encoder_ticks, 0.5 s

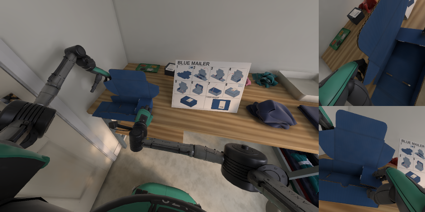R joints 51 -1 -91 88 -19 -79 114, 443 208 851, 43 38 -82, 90 -19 38, 46, tips 17 45 123, 21 106 124, 4 107 125, -13 106 121, -21 38 54. L joints 56 46 -22 60 61 -91 -32, 552 449 931, -30 8 -95, -85 44 31, 96, tips 17 31 114, 23 -81 105, 5 -84 111, -13 -79 106, -31 -69 91. Torso joints 276. Base. Head 12 42. Camera 119 17 1329, 66 15 -74, 21 -98 -2
2631,2038,1010,3051,1836,1154,3349,46,17,45,123,21,106,124,4,107,125,-13,106,121,-21,38,54,2681,2576,1800,2729,2746,1017,1683,96,17,31,114,23,-81,105,5,-84,111,-13,-79,106,-31,-69,91,276,0,0,2048,2185,2531

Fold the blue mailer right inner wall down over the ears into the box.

2638,2026,1012,3031,1883,1151,3288,29,16,48,121,20,107,124,0,96,127,-11,98,125,-21,38,55,2726,2559,1787,2671,2733,1018,1656,96,17,31,114,23,-81,106,5,-85,111,-13,-79,106,-32,-69,91,276,0,0,2048,2185,2531
